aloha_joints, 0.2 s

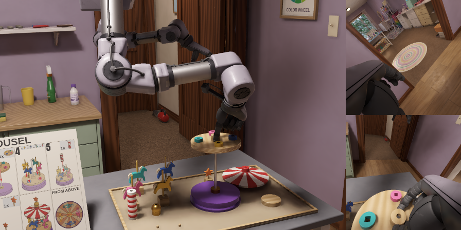R joints -7 27 105 66 -91 -49, 324 -285 220, -32 10 -94, 41 91 -4, 12, tips 15 27 124, 22 63 125, 5 45 63, -12 43 56, -28 40 51. L joints -29 31 131 12 -59 25, 359 351 311, 7 0 -100, -100 -2 -7, 96, tips 15 12 123, 26 -105 124, 5 -106 125, -16 -106 122, -40 -102 103. Torso joints 736. Base. Camera 139 -1402 612, 4 96 -28, 100 -5 -2
[-0.498, 0.544, 2.289, 0.202, -1.037, 0.428, 1.00, 0.015, 0.012, 0.123, 0.026, -0.105, 0.124, 0.005, -0.106, 0.125, -0.016, -0.106, 0.122, -0.040, -0.102, 0.103, -0.115, 0.478, 1.839, 1.151, -1.594, -0.851, 0.12, 0.015, 0.027, 0.124, 0.022, 0.063, 0.125, 0.005, 0.045, 0.063, -0.012, 0.043, 0.056, -0.028, 0.040, 0.051, 0.736, 0.000, 0.000, 0.000]

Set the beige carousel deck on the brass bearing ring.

[-0.497, 0.544, 2.289, 0.202, -1.037, 0.428, 1.00, 0.015, 0.012, 0.123, 0.026, -0.105, 0.124, 0.005, -0.106, 0.125, -0.016, -0.106, 0.122, -0.040, -0.102, 0.103, -0.089, 0.413, 1.705, 1.086, -1.567, -0.962, 0.00, 0.019, 0.044, 0.119, 0.021, 0.046, 0.119, 0.005, 0.045, 0.063, -0.012, 0.043, 0.056, -0.028, 0.041, 0.051, 0.736, 0.000, 0.000, 0.000]
